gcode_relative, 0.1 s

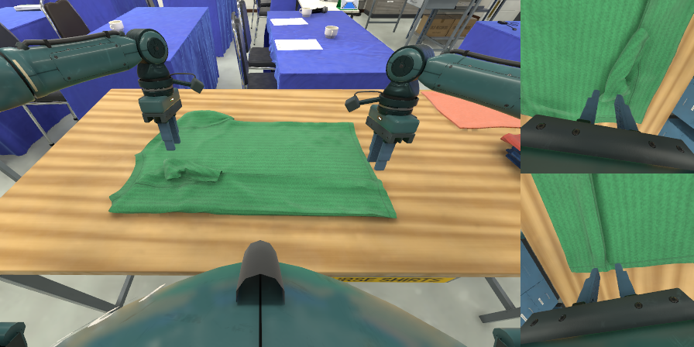R 467 -279 868, -24 -2 -97, 97 1 -24, 28. L 525 224 878, -23 -1 -97, -97 1 23, 28. Base. Head 0 48. Camera 108 0 1222, 67 0 -74, 0 -100 0

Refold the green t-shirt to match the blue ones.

G4 P0
